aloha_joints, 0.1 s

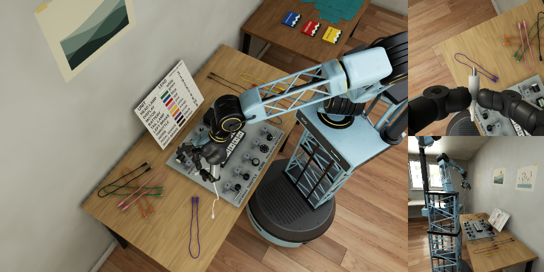R joints -52 25 -67 102 -147 -51 -114, 745 4 625, 34 -1 -94, -3 -100 0, 5, tips 0 -17 158, 30 94 176, 0 11 161, -30 94 176. Torso joints 743. Base. Camera 995 439 1657, -27 -45 -85, -86 51 0
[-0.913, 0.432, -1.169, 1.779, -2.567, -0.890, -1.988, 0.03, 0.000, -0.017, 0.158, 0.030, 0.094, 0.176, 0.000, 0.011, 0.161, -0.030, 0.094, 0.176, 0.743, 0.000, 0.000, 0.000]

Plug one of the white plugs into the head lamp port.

[-0.913, 0.431, -1.169, 1.779, -2.568, -0.890, -1.988, 0.00, 0.000, -0.008, 0.153, 0.030, 0.094, 0.176, 0.000, 0.000, 0.155, -0.030, 0.094, 0.176, 0.743, 0.000, 0.000, 0.000]
